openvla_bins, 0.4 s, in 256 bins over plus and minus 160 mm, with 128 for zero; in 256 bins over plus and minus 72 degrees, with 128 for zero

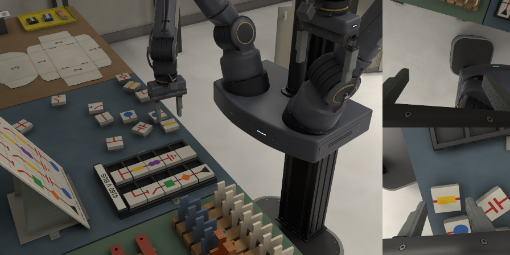R -70 -41 1438, 4 82 57, -93 24 -28, 57. L 277 -129 961, 4 82 58, -60 -44 66, 110. Base. Camera 850, -4 -82 -57

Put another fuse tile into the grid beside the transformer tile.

127 129 132 128 125 127 132 128 128 128 128 128 128 255 128 128 128
